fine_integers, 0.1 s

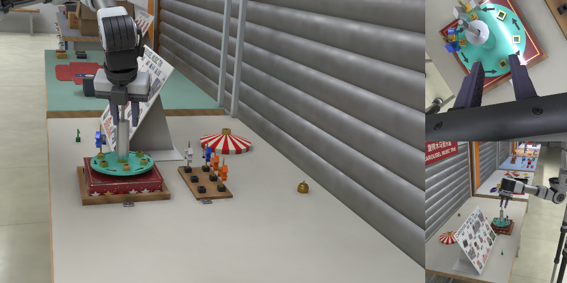R 643 -109 184, 13 40 -91, 95 -32 0, 32. Base. Camera 496 -1214 509, 29 90 -31, 96 -28 7
64334,-10884,18361,-23069,-16563,-5120,3206,0,0,0

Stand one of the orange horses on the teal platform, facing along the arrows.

69670,-12613,17355,-22093,-17552,-5082,3206,-8,0,0
